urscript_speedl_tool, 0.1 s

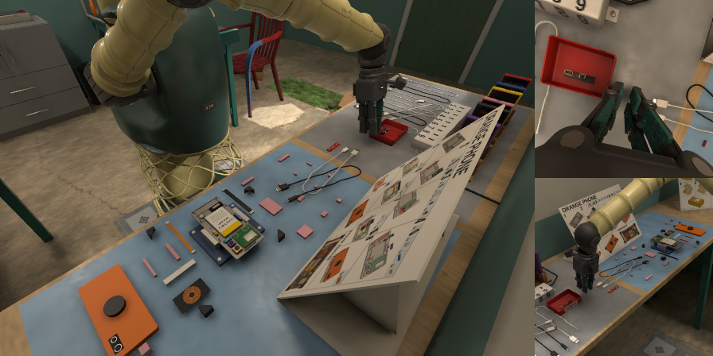R 304 424 698, 16 97 -16, -71 0 -71, 14. Base. Camera 480, -1 67 74, 100 1 0

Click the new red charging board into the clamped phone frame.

speedl(in_tool([-0.072, 0.203, -0.014, -0.02, 0.17, 0.02]), a=5)
rq_move(223)
set_base([0.000, 0.000, 0.00])
